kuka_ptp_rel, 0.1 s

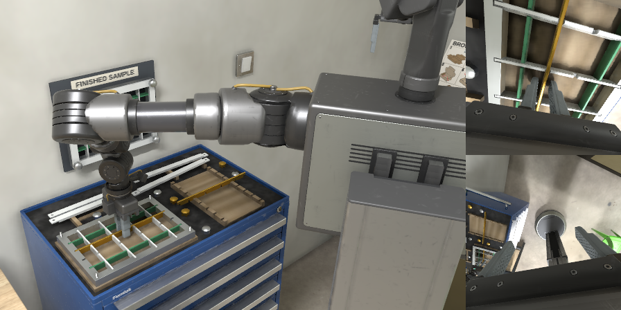R joints 143 -10 -117 70 -78 61 163, 489 12 497, 0 0 -100, 0 -100 0, 110. L joints 83 112 -121 106 -53 -7 -133, 135 659 23, 0 0 -100, -55 -83 -1, 20. Torso joints 932. Base. Camera -797 114 850, 85 22 -49, 26 -96 3

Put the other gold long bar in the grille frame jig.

R: PTP_REL {A1 -0.01, A2 -0.03, A3 -0.04, A4 -0.05, A5 0.01, A6 0.03, A7 -0.03}
L: PTP_REL {A1 -0.47, A2 0.21, A3 1.91, A4 0.84, A5 -1.48, A6 0.09, A7 0.74}
